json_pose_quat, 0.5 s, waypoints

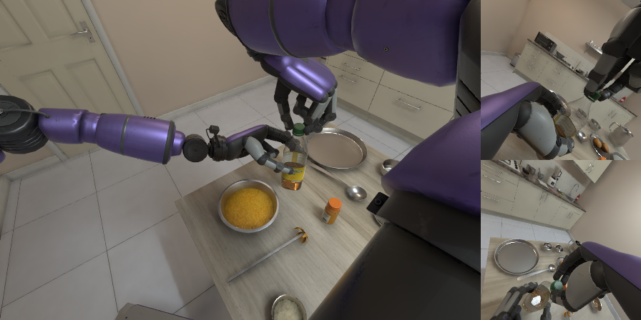R 799 -488 285, 0 0 -100, 0 -100 0, 26, tips 26 53 218, 41 105 219, 11 106 218, -18 76 98, -39 73 89. L 802 -478 131, -24 -91 -34, -97 26 0, 68, tips 26 -33 217, 41 -128 219, 11 -127 219, -18 -75 98, -39 -73 89. Camera 259 -457 679, 67 20 -72, 22 -97 -7
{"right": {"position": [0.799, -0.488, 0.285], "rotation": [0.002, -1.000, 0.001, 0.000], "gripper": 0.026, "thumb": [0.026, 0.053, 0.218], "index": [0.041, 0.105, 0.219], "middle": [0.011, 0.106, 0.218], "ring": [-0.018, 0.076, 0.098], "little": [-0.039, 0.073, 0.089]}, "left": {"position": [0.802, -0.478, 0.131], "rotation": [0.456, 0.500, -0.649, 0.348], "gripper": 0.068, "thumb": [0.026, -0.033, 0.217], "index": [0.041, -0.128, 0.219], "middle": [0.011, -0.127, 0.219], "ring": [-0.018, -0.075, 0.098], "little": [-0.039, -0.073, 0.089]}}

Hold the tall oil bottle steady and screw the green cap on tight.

{"right": {"rotation": [0.002, -1.000, -0.001, 0.001], "gripper": 0.034, "thumb": [0.026, 0.048, 0.218], "index": [0.042, 0.109, 0.219], "middle": [0.011, 0.111, 0.219], "ring": [-0.017, 0.076, 0.098]}, "left": {"position": [0.802, -0.478, 0.130], "rotation": [0.454, 0.502, -0.647, 0.350], "gripper": 0.054, "thumb": [0.029, -0.056, 0.214], "index": [0.040, -0.116, 0.217], "middle": [0.010, -0.117, 0.216], "little": [-0.038, -0.073, 0.090]}}
